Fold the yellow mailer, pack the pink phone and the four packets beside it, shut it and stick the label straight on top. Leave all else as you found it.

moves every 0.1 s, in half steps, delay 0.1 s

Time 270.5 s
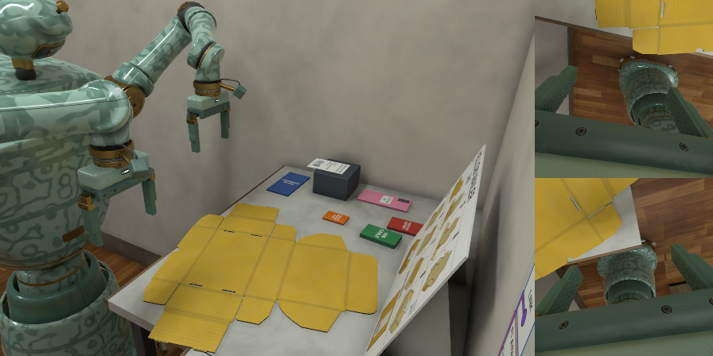C525 R436596398500600500449500414110e380537351 L464588484501600500449500414110e445517552

hold
R498498501
R498500505503502501500
R498500511506506500500 L498498501
R498500518511508501500e499500496
R496500525515512501500e497498497
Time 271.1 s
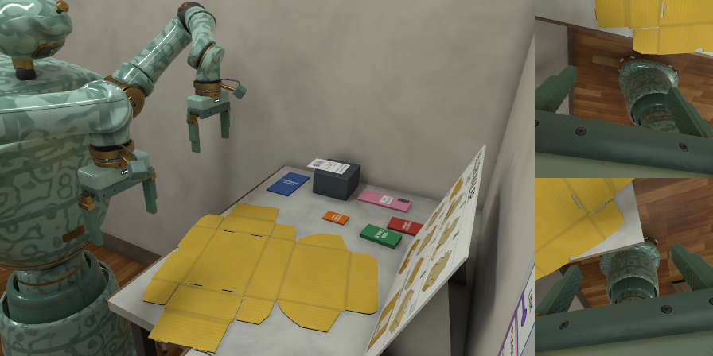C525 R436596400500600503446503416110e381537350 L464588484501600500449500414110e445517552

R494498532520518504500e499500498
R494498538523522507500e499502496
R496494544528526507500e496502495
R497488552532530508500e493504492
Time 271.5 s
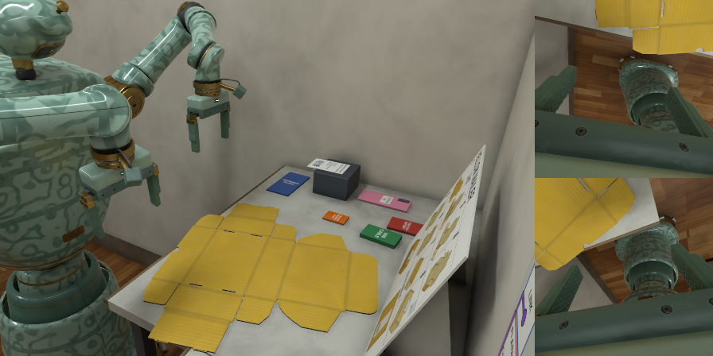C525 R435595407498598519435513425110e380537350 L464588484501600500449500414110e445517552

R496482556537536510500e493504492
R500478561541542516500e493506492
R503470564544548519500e493506492
R509458564548552524500e493506492
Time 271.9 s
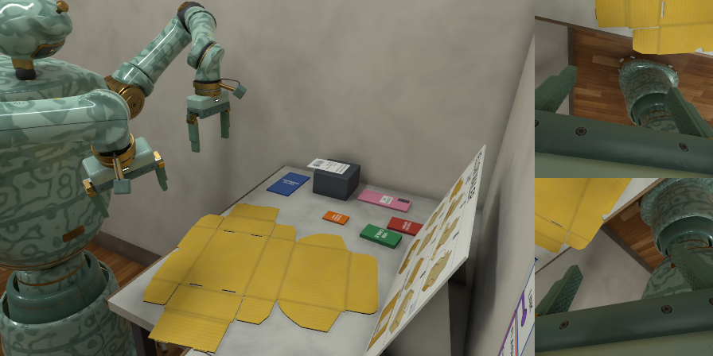C525 R435591419498589546415523453110e379538349 L464588484501600500449500414110e445517552

R515450563552556529500e492510490
R524440557557560536500e492510490
R532432550558564541500e490510489
R545426538560568547500e487510487
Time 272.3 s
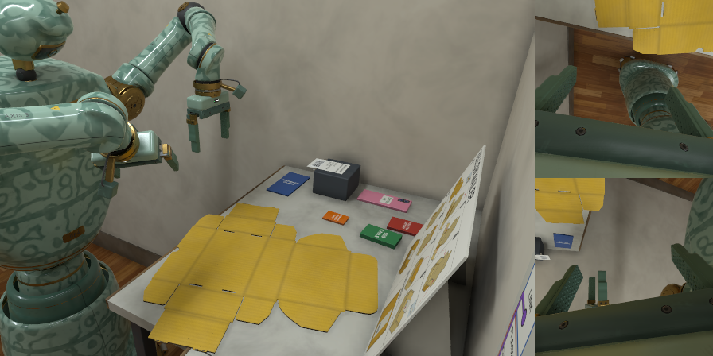C525 R439580433506565576400508500110e378539348 L464588484501600500449500414110e445517552

R555424524565570554500e487510487
R563424506567570562500e490512489
R573430486571572567500e487512487
R580438468573574572500e487512487
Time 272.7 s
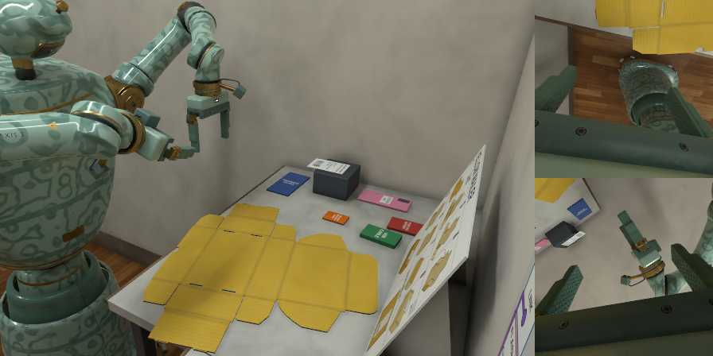C525 R451564436529532590420456541110e376540346 L464588484501600500449500414110e445517552

R582450449577574577500e487514487
R584468431580572578500e487514487
R579490416580570580500
R570516407581570582500
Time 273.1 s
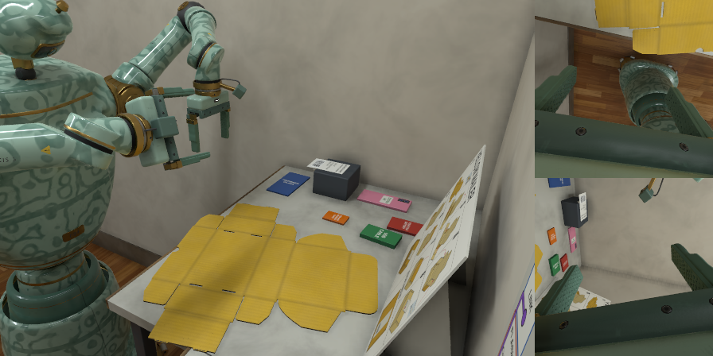C525 R469555425563511577485405526110e373542344 L464588484501600500449500414110e445516552

R556536398581572582500
R539554398581570582500
R521572402580570580500e488514489
R503586408576570580500e488514489
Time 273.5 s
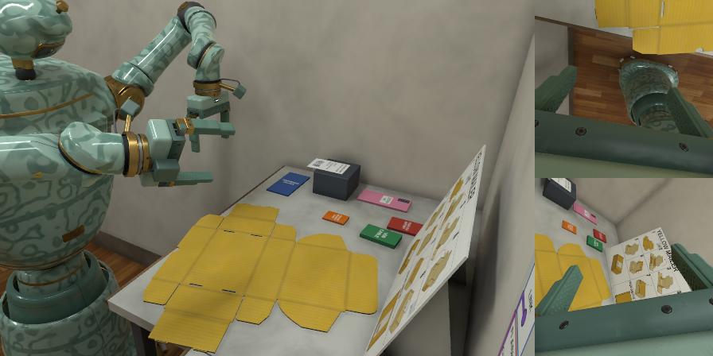C525 R480564404586522546542419460110e371543342 L464588484501600500449500414110e445517552

R484596417573570579500e489510491
R469596428566570575500e492506494
R455594437555568574500e497500499
R447584444543564570500e503500501
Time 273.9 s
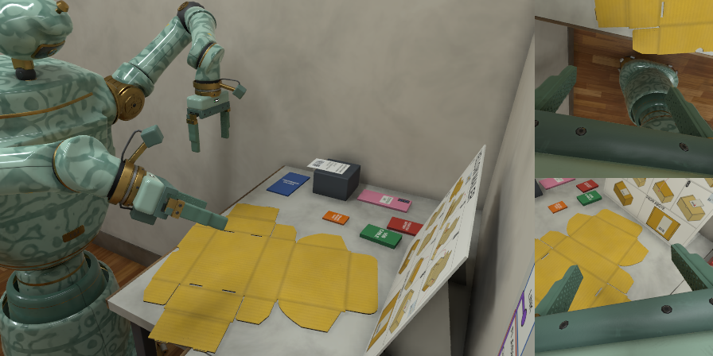C525 R476585386581555521537481409110e369546340 L464588484501600500449500414110e445517552

R445570451530560564500e510500505
R444554460520552559500e513500506
R443542469512544553500e515500507
R443530475508538548500e515500507
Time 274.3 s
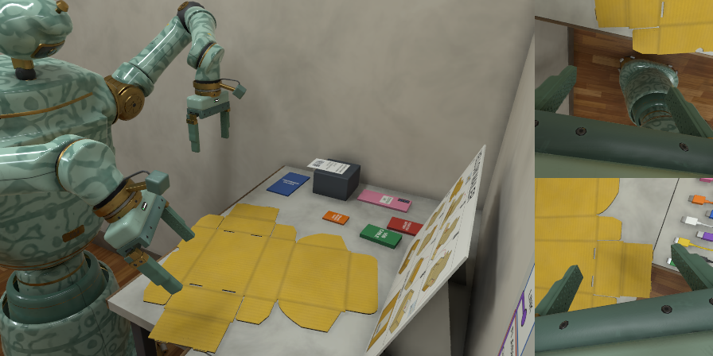C525 R465599376554584507497510401110e370547340 L464588484501600500449500414110e445516552

R442522480507534544500e513500506
R447516486505530540500e511496507
R450510490504526537500e513496508
R453504493503522533500e511496507
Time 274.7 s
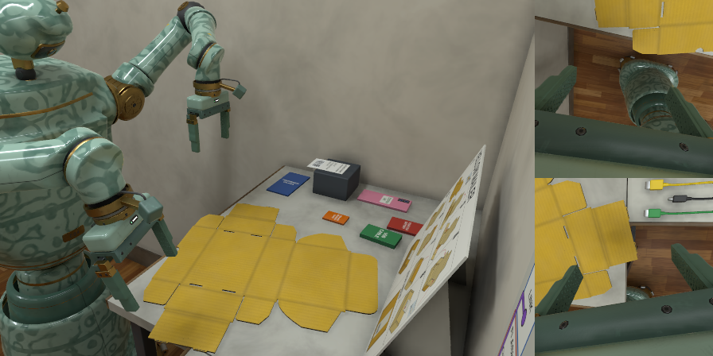C525 R453604372527596502470510405110e372547341 L464588484501600500449500414110e445517552

R460500495501516527500e510502505
R466498495500512523500e508502504
R472498497501510521500e508502504
R478496497499508515500e506496504
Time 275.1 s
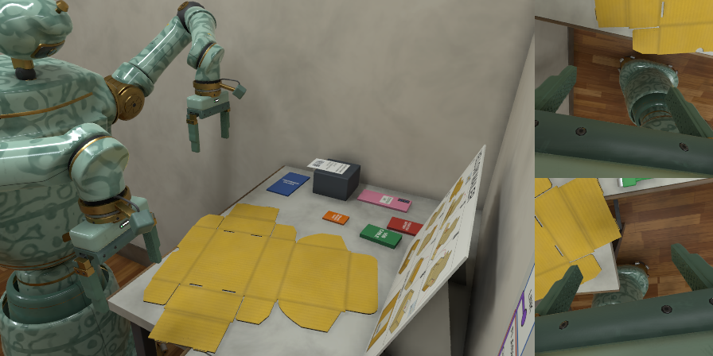C525 R445604371508600500457504410110e373547342 L464588484501600500449500414110e445516552

R482496498499506511500e503494503
R487496498501504508500e503500501
hold
hold
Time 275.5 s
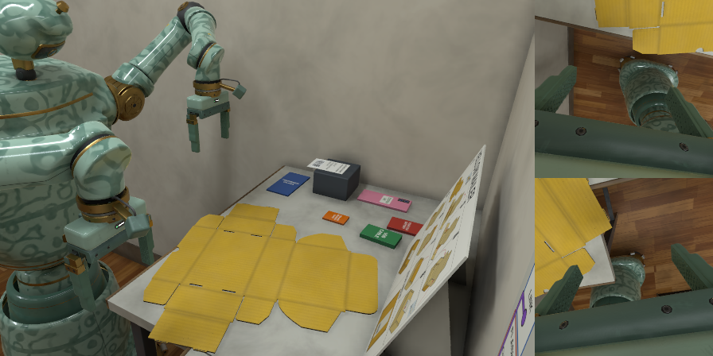C525 R442604370500600500453500411110e374546343 L464588484501600500449500414110e445517552

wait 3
L501500502
L504498505497496499500
L510498509494490500500
L514498516492486501500
